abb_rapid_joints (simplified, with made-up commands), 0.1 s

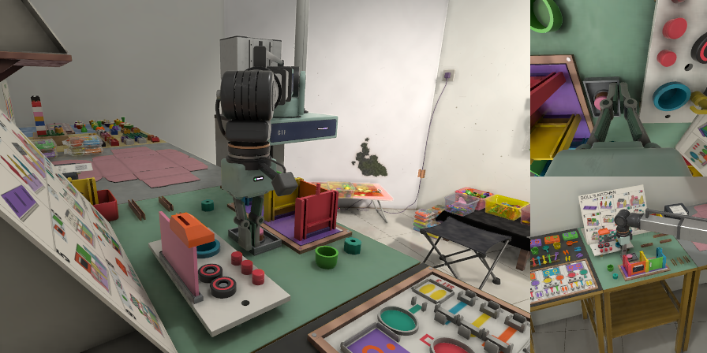R joints 40 88 170 170 0 -88 -42, 659 -518 23, 0 0 -100, 3 -100 0, 2. Torso joints 564. Camera 1064 -766 269, -79 54 -28, 56 83 1
MoveAbsJ [40.3,88.4,170.1,169.9,0.0,-88.5,-41.9], v10, fine, tool0;
g_MoveTo 2.0;
Set_torso [564.0];

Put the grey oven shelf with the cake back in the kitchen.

MoveAbsJ [40.3,88.9,170.0,169.8,0.0,-89.0,-41.9], v20, fine, tool0;
g_MoveTo 0.0;
